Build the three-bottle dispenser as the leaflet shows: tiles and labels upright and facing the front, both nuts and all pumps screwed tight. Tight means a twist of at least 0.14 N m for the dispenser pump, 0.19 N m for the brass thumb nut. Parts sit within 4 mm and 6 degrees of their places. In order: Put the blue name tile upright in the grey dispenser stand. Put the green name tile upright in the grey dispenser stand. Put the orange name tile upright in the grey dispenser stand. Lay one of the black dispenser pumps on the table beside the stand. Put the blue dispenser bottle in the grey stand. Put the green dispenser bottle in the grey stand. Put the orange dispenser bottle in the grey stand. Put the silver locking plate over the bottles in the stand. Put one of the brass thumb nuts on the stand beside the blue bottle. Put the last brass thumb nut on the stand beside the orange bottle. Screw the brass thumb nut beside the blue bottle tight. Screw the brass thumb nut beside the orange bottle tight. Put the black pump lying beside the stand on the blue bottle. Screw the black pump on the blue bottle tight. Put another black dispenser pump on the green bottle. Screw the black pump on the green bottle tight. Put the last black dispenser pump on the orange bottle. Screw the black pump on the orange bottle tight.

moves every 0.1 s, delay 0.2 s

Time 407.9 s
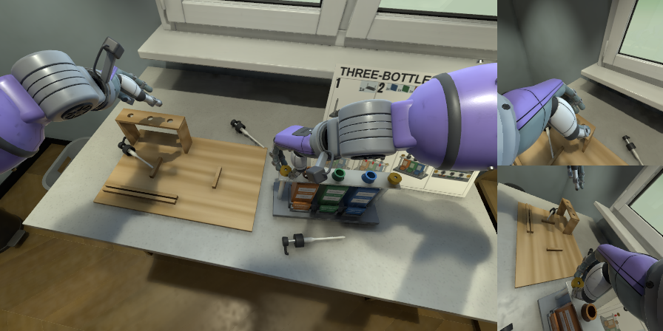C554 R525604325501600500441500581017t514530624i523562625m506561625r490541561e606525284 L449581358546578542568500426034t515478625i524429625m507429625r490460566e391551265 E503554

R500500500500510500500m499485493r500501497
R500500500500510500500
R500500500500510500500t508530488r500501498
R500500500501510500500
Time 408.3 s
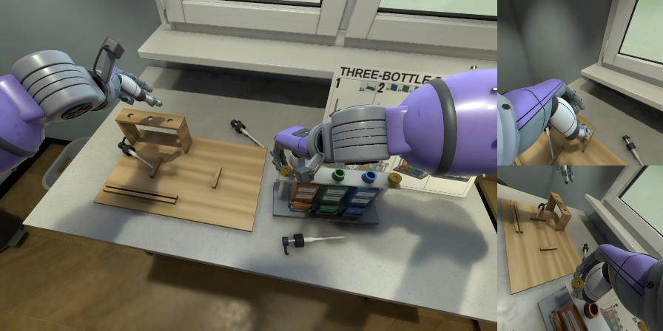C554 R525604325500600500453500588016t511530624i525561625m507562625r490541558e605528285 L449581358546578542568500426034t515478625i524429625m507429625r490460566e391551265 E503554

R500500500501510500500
R500500500500509500500t511530488m499484492r500501499
R501500501500507500500
R501500501500505500500
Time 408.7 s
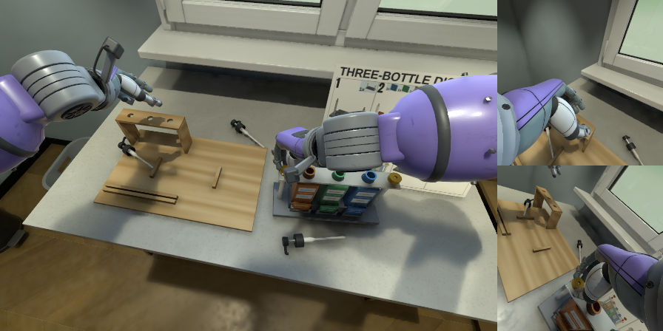C554 R525604325500600501465499594016t509531624i525560625m506562625r490542556e604530286 L449581358546578542568500426034t515478625i524429625m507429625r490460566e391551265 E503554

R500499500500504500500t512530488
R499499500500503500500t512529488i496486495m501487494
R499500500500503500500
R499500500500504500500
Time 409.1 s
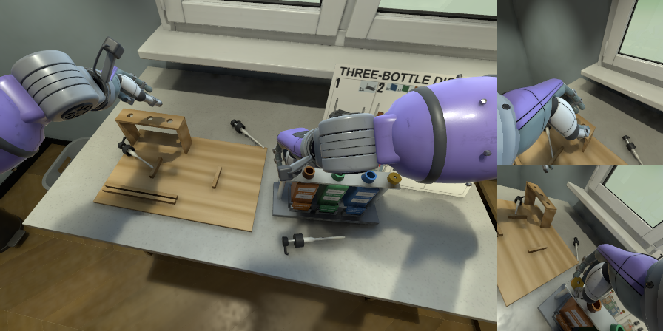C554 R525604325500600500472500596014t511531624i525561625m505560624r490543556e603531287 L449581358546578542568500426034t515478625i524429625m507429625r490460566e391551265 E503554

R498500500500506500500e494499505
R498500500500508500500t512530488i496485494
R499500500500509500500
R499500500500510500500
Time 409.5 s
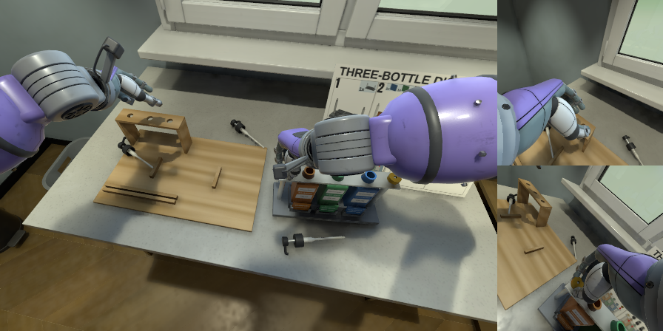C554 R525604325500600501479500598015t512531624i525562625m506560624r490543556e602532287 L449581358546578542568500426034t515478625i524429625m507429625r490460566e391551265 E503554

R499500500500510500500
R500500500500510500500
R500500500500508500500
R500500500500505500500
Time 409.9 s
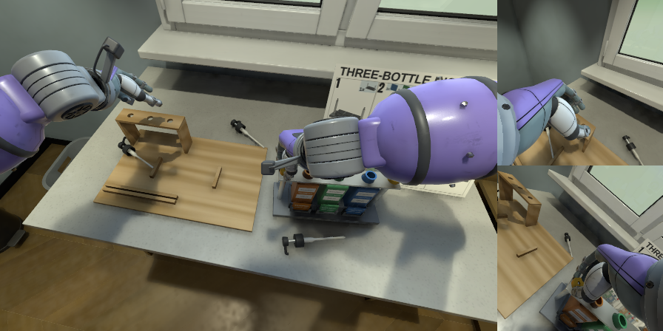C554 R525604325500600501492499600015t515531624i524561625m506561625r490543556e599533289 L449581358546578542568500426034t515478625i524429625m507429625r490460566e391551265 E503554

R500500500500504500500
R501500500500504500500
R501500500500504500500
R501500500500504499500
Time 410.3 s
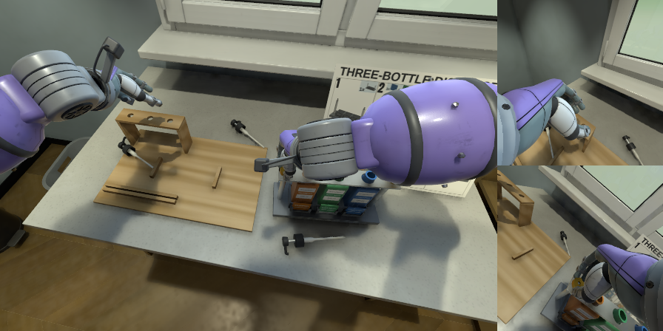C554 R525604325500600501499499600016t514531624i524561625m506562625r490543556e598534290 L449581358546578542568500426034t515478625i524429625m507429625r490460566e391551265 E503554

hold
Ri497486495m499484492
hold
hold
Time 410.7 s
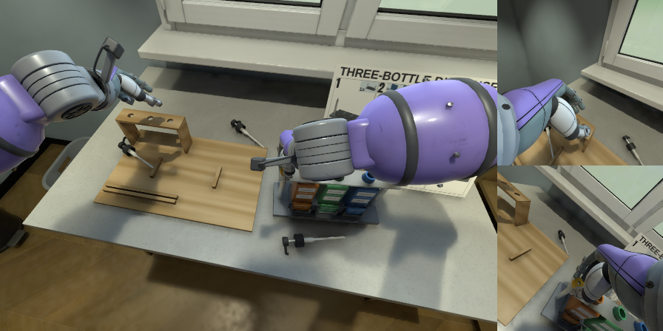C554 R525604325500600501502499600015t514531624i524561625m506562625r490543556e597534291 L449581358546578542568500426034t515478625i524429625m507429625r490460566e391551265 E503554

Rt505516496i498493498m500492497
Rt500499500i500501500m501500500
Rm500501500
Rt501499500i500502500m500501500
Rt501499500i499501500m500502500
Rt500498500i499502500m500503500
Rt501493500i499507500m500506500r500499504
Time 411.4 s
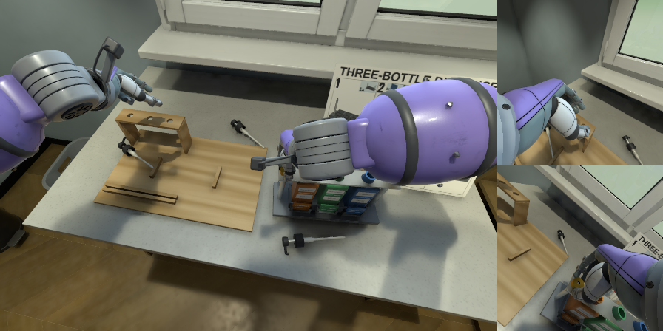C554 R525604325501600501503499600020t514528624i525564625m506563625r490543556e597534291 L449581358546578542568500426034t515478625i524429625m507429625r490460566e391551265 E503554

Rt501495500i499508500r500498506
Ri500504500m500504500r500498508
hold
Rr500500504
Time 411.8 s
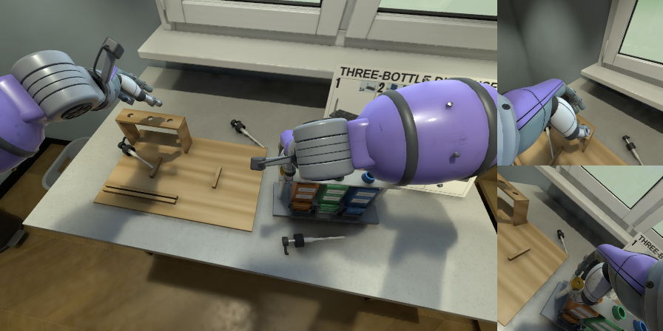C554 R525604325501600501503499600032t514523624i524571625m506569625r490541560e597534291 L449581358546578542568500426034t515478625i524429625m507429625r490460566e391551265 E503554

Rr500500502
hold
Rt500501500
hold
Lt500501500i500498500m500501500
Lt500508501i499490502m499508496
Lt500520502i496477502m498521479
Lt500529499i494475499m499526459
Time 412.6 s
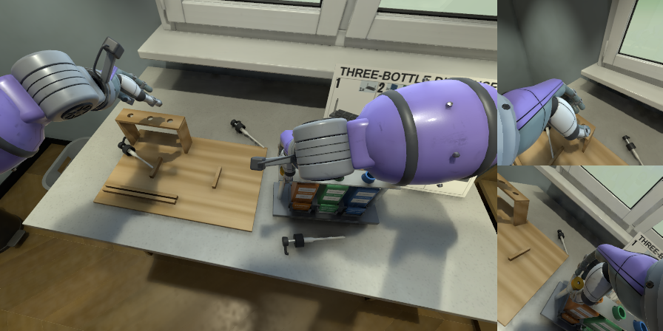C554 R525604325501600501503499600032t515523624i524571625m506570625r490540566e597534291 L449581358546578542568500426034t515478625i524429625m507429625r490460566e391551265 E503554

Lt500526497i494478496m501518460
Li495487496m501506476
Lm501500489
hold
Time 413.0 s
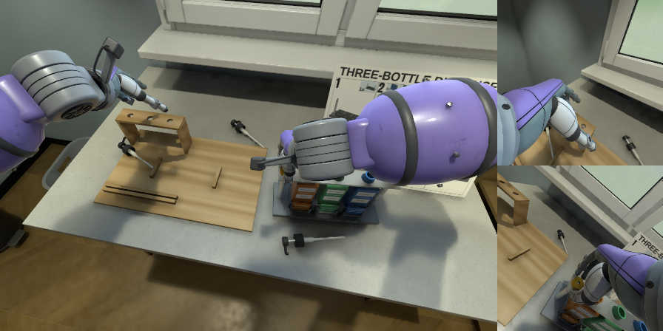C554 R525604325501600501503499600032t515524624i524571625m506570625r490540566e597534291 L449581358546578542568500426062t515505625i518401626m506456586r490460566e391551265 E503554

hold
Lm500500499
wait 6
R500496500 L504502497500501500500t500497501i500510502
R500492500 L509505493500502500500t500491502i500515502
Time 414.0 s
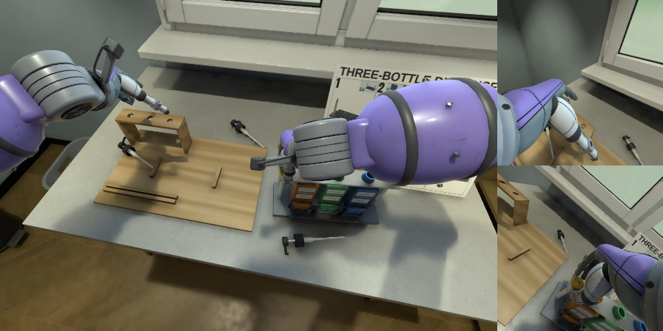C554 R525604325501600501503499600032t515524624i524571625m506570625r490540566e597534291 L449581358546578542568500426072t515512623i515394623m506456575r490460566e391551265 E503554

R501485500e501488500 L518509487500504500500t500489501i500516501
R503479500500501501500 L525513482500506501500t500488500i500512500
R511476499500503503500 L532517476500507501500t500490500i500512500
R520478496501504504500 L537519473499508500500t500489500i500506500
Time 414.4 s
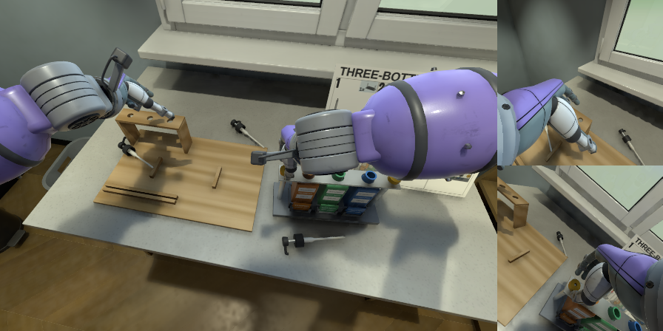C554 R525599325500600501503499600032t515524624i524571625m506570625r490540566e597532291 L454584354548578540564500424054t515502625i515411625m506456575r490460566e391553265 E503554

R532483494503507506500 L539519472499509500500t500488500i500505500
R542488493504510508500e540497460 L540520471500509501500t500489500i500504500e511517503
R550493493504511509500e543499449 L540521471500509501500t500498500i500506500m500500499e513518504
R554495493504512510500e542501439 L541521471500510500500i500502500m500500499e515521504
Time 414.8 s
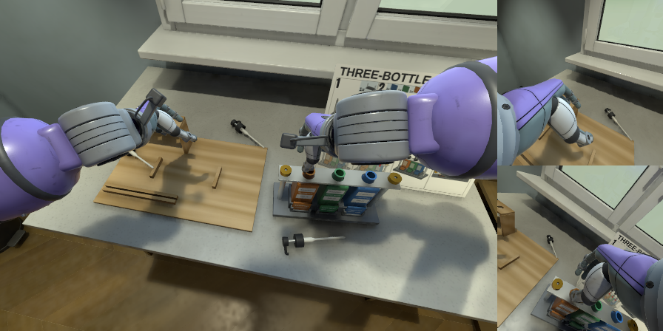C554 R536591323493600504512497599032t515524624i524571625m506570625r490540566e607528283 L470592342551579534555500416035t515488625i515420625m506456575r490460566e394559265 E503554

R557497494504513510500e537503433 L541521470499510500500t500502500m499500500e517523503
R558496496505513510500e530503431 L540520470499509501500t500492499i500507499m500500499r500500499e519524503
R557496493505513510500e522502429 L539520471500509501500t500498500i500499500m500500501r500500501e521523502
R557496489505513511500 L540521471500509500500t500496500i500502500e523524501
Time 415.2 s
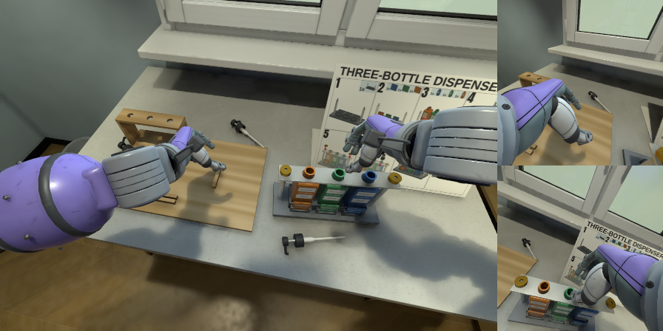C554 R558589321480597512530494595032t515524624i524571625m506570625r490540566e624528259 L487601329555579526543500410033t515487625i515423625m506456574r490460566e400568267 E503554

R554494485505513511500 L540520471500509500500t500501500i500496500m500500501r500500501e524523500
R551494483505512510500 L539521471499509501500i500498500e525523500
R552494484505513510500 L539521471499509501500e527522499
R553495487505513510500 L539520471500509500500e527521498
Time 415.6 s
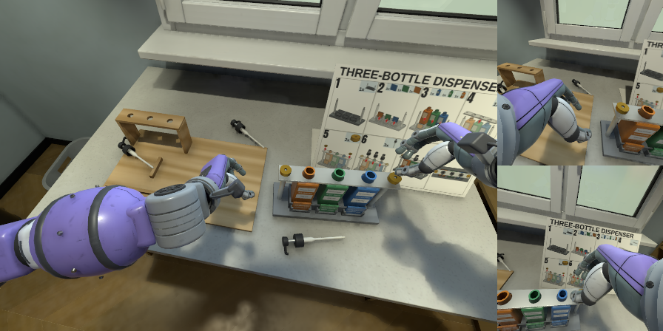C554 R581586317468592524548494587032t515524624i524571625m506570625r490540566e631529229 L505610317557580519530501405028t515483624i515424625m506456574r490460566e410578267 E503554

R554495489504513510500 L540520471500509500500e528519498
R553496490504512510500 L539520472499509501500
R548496491504511509500 L535518475500508501500
R540497493504509508500e493500481 L529515479500507500500
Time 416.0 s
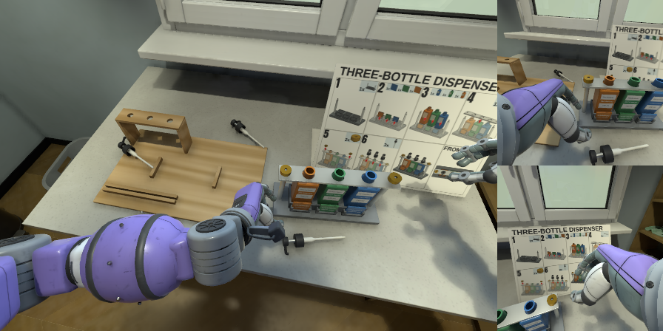C554 R603583312461584536564497577032t515524624i524571625m506570625r490540566e629528206 L522618304558581511518500402029t515484624i515423625m506456574r490460566e422587267 E503554

R528497495503507505500e496501488 L520510485500505500500e515507498
R518498497502505503500 L513506491500503500500e510502500
R508499499 L506502496
hold
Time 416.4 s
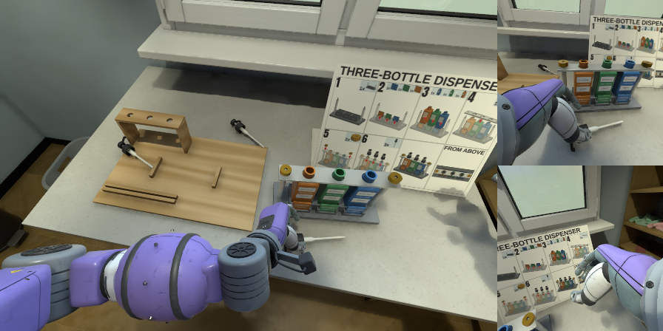C554 R618582309457578546573500568032t515524624i524571625m506570625r490540566e626528198 L533624296558581506509501400029t515484624i515423625m506456574r490460566e431593266 E503554

R500500500
hold
L500501500
L500503500
L500505500
L499509500499500500500
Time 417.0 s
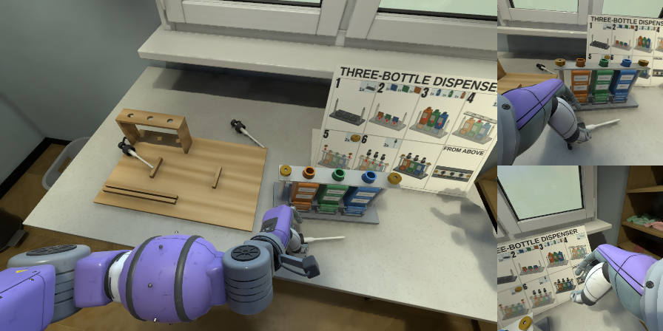C554 R620582309457578546574500567032t515524624i524571625m506570625r490540566e626527197 L534624296558581505508500400029t515484624i515423625m506456574r490460566e432593265 E503554

L499513500
L500516500
L500519500
L500517500
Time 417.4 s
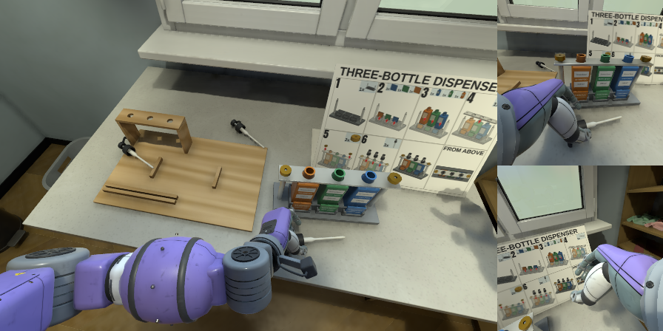C554 R620582309457578546574500567032t515524624i524571625m506570625r490540566e626527197 L534628295558581504508500400029t515484624i515423625m506456574r490460566e432593264 E503554

L499515500e500500499
L500511500
L500507501
hold
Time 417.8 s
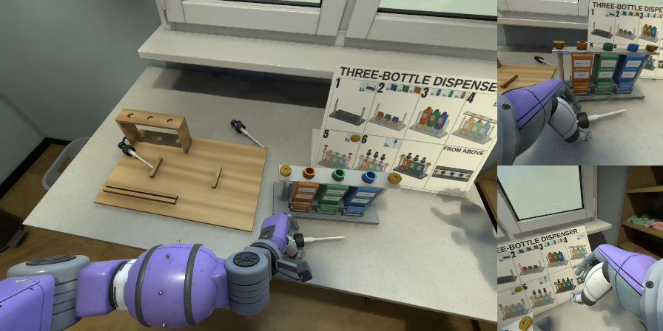C554 R620582309457578546574500568032t515524624i524571625m506570625r490540566e626527197 L534635295558581504508499400029t515484624i515423625m506456574r490460566e432594262 E503554

hold
hold
Lt500495500i500505500
hold
Lt500495500i500505500
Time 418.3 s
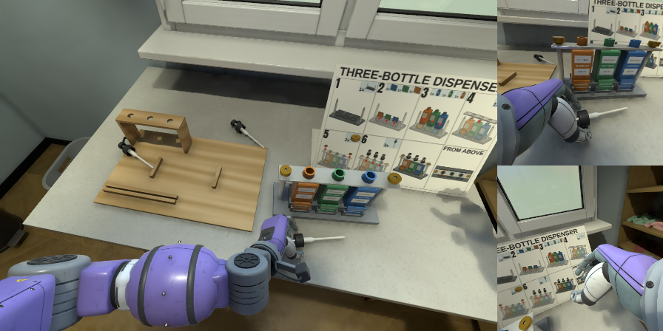C554 R620582309457578546574500568032t515524624i524571625m506570625r490540566e626527197 L534637296558581504508500400029t515484624i515423625m506456574r490460566e432594262 E503554

Lt500496500i500504500
Lt500496500i500504500
Lt500496500i500504500
Lt500496500i500504500
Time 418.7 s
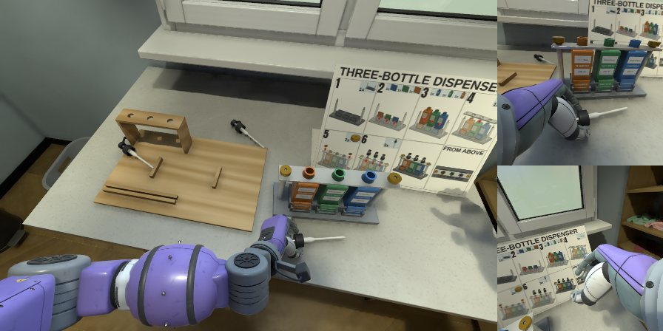C554 R620582309457578546574500568032t515524624i524571625m506570625r490540566e626527197 L534637296558581504508500400020t515478624i515429625m506457574r490460566e432594262 E503554

Lt500496500i500504500
Lt500499500i500501500
Lt500493498i500507498m500500499r500500499
Lt501487496i502513496m500500497r500500497
Lt501483495i502516495
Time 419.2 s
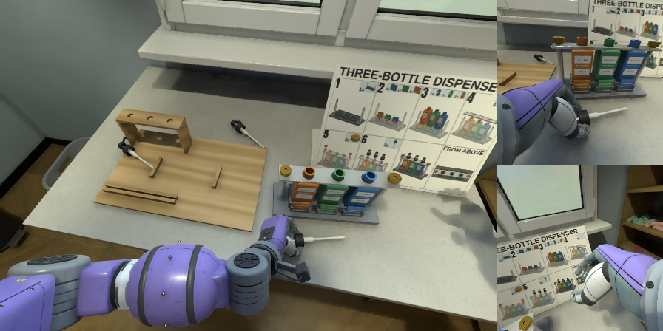C554 R620582309457578546574500568032t515524624i524571625m506570625r490540566e626527197 L534637296558581504508500400016t515475625i515432626m506456574r490460566e432594262 E503554

Lm500500497r500500497
Li502516496m500500497r500500497
Lm500500497r500500497
Lt502484496m500500497r500500497
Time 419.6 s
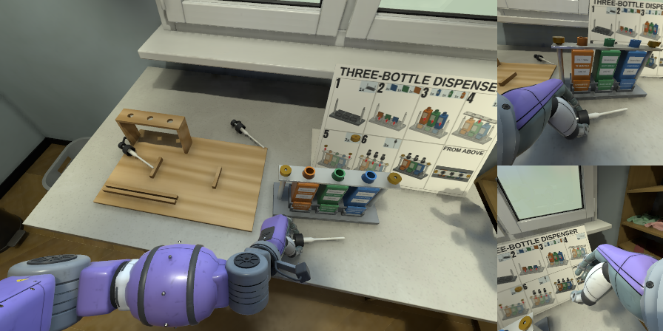C554 R620582309457578546574500568032t515524624i524571625m506570625r490540566e626527197 L534637296558581504508500400014t515474624i515433625m506456571r490460563e432594262 E503554

hold
L500498500m500500497r500499497
L500494500
L500488500501501500500m500500497r500499498
L501482500502502501500
